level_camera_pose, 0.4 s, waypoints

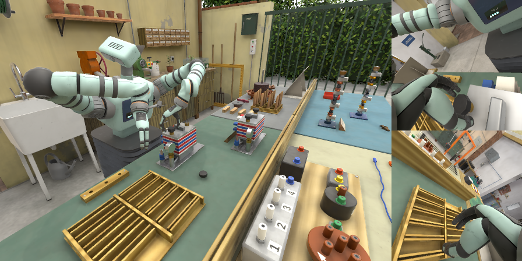R -200 331 584, -12 99 -8, 28 -4 -96, 38, tips 12 14 104, 20 64 105, 5 65 105. L -126 359 773, 1 100 0, 93 -1 38, 50, tips 13 -7 104, 20 -71 105, 5 -70 105. Base. Camera 537, -1 44 90, 100 3 0
R450583396488599492528496404038t500500500i500500500m500500500 L469590443501600500593499538050t500500500i500500500m500500500 B500500500

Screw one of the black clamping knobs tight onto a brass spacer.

R450583396488599492528496404037i500501500m500499500 L468590444500600501539499592051i499499500 B500500501
